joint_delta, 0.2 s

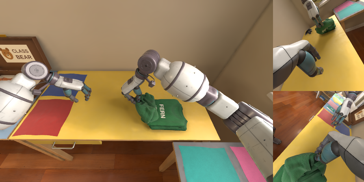R joints 76 30 -57 110 71 -88 -23, 599 9 904, 0 -23 -97, 1 97 -23, 0, tips 20 44 154, 31 64 155, 5 65 155. L joints 45 53 -16 107 85 -80 -45, 622 330 888, 0 0 -100, -34 94 0, 36, tips 22 -30 153, 30 -86 155, 6 -86 154. Torso joints 465. Base. Head 0 48. Camera 203 0 1422, 67 0 -74, 0 -100 0

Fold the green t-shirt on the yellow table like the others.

R498469476479469502511500t505538484i498475488m501488493 L499500501500501500500499t500500500i500500500m500500500 B500500500 E501500
